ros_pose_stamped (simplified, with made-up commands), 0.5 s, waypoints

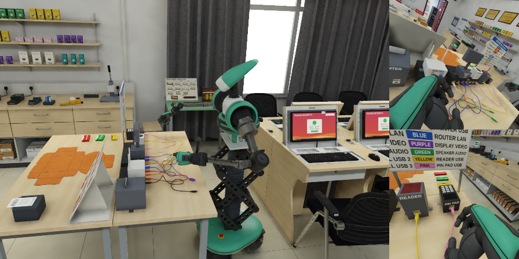R 482 -491 130, 28 44 -85, 84 -54 0, 13, tips 17 27 106, 17 67 108, 7 43 74, -10 40 66, -22 39 59. L 392 286 217, -14 -90 -40, -99 14 1, 14, tips 17 -27 107, 17 -67 108, 7 -43 75, -10 -41 66, -22 -39 60. Base. Camera 564 1771 934, -15 -93 -35, -99 14 3
right_pose: {position: {x: 0.4815, y: -0.4909, z: 0.1297}, orientation: {x: -0.844, y: -0.463, z: -0.235, w: 0.132}}
right_gripper: {position: 0.0128}
right_thumb: {thumb_x: 0.0174, thumb_y: 0.0273, thumb_z: 0.1061}
right_index: {index_x: 0.0172, index_y: 0.0669, index_z: 0.1077}
right_middle: {middle_x: 0.0066, middle_y: 0.0434, middle_z: 0.0741}
right_ring: {ring_x: -0.0101, ring_y: 0.0402, ring_z: 0.0657}
right_little: {little_x: -0.0216, little_y: 0.0392, little_z: 0.0593}
left_pose: {position: {x: 0.3920, y: 0.2863, z: 0.2170}, orientation: {x: 0.551, y: -0.631, z: 0.353, w: 0.417}}
left_gripper: {position: 0.0138}
left_thumb: {thumb_x: 0.0168, thumb_y: -0.0265, thumb_z: 0.1067}
left_index: {index_x: 0.0172, index_y: -0.0671, index_z: 0.1075}
left_middle: {middle_x: 0.0065, middle_y: -0.0435, middle_z: 0.0745}
left_ring: {ring_x: -0.0097, ring_y: -0.0407, ring_z: 0.0658}
left_little: {little_x: -0.0217, little_y: -0.0392, little_z: 0.0598}
base: {forward: 0.0000, left: 0.0000, turn_left: 0.000}

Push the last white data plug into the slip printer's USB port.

right_pose: {position: {x: 0.4816, y: -0.4909, z: 0.1297}, orientation: {x: -0.844, y: -0.463, z: -0.235, w: 0.132}}
right_gripper: {position: 0.0125}
right_thumb: {thumb_x: 0.0173, thumb_y: 0.0272, thumb_z: 0.1060}
right_index: {index_x: 0.0171, index_y: 0.0669, index_z: 0.1076}
right_middle: {middle_x: 0.0066, middle_y: 0.0434, middle_z: 0.0742}
right_ring: {ring_x: -0.0104, ring_y: 0.0403, ring_z: 0.0650}
right_little: {little_x: -0.0214, little_y: 0.0390, little_z: 0.0593}
left_pose: {position: {x: 0.3928, y: 0.2864, z: 0.2166}, orientation: {x: 0.555, y: -0.629, z: 0.355, w: 0.412}}
left_gripper: {position: 0.0146}
left_thumb: {thumb_x: 0.0172, thumb_y: -0.0262, thumb_z: 0.1069}
left_index: {index_x: 0.0171, index_y: -0.0670, index_z: 0.1075}
left_middle: {middle_x: 0.0065, middle_y: -0.0435, middle_z: 0.0747}
left_ring: {ring_x: -0.0097, ring_y: -0.0407, ring_z: 0.0653}
left_little: {little_x: -0.0216, little_y: -0.0392, little_z: 0.0599}
base: {forward: -0.0002, left: 0.1367, turn_left: 0.001}
